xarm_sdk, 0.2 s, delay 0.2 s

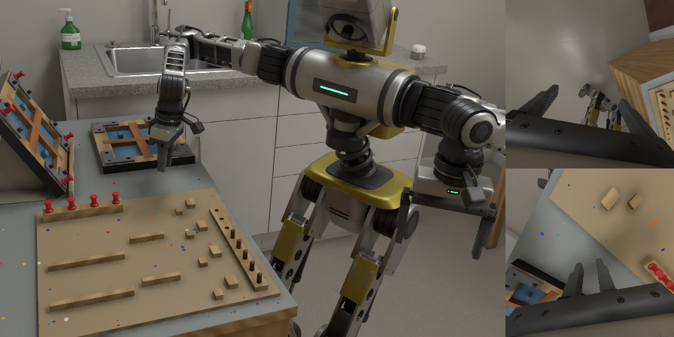R 323 -343 81, 5 -11 -99, 88 47 -1, 24. L 330 370 204, 0 0 -100, 42 -91 0, 110. Base. Camera 1069 597 671, -68 -58 -45, -67 74 6
right.set_servo_cartesian([323.0, -343.5, 80.6, -179.6, 6.7, 118.2])
right.set_gripper_position(189)
left.set_servo_cartesian([329.6, 369.6, 204.1, -179.9, 0.0, 25.0])
left.set_gripper_position(850)
base.move(0.0, 0.0, 0.0)

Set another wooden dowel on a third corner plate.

right.set_servo_cartesian([347.8, -245.0, 80.6, -179.8, 7.0, 130.4])
left.set_servo_cartesian([329.5, 369.4, 203.9, -179.9, 0.1, 25.0])
base.move(-0.1, 0.0, 0.0)
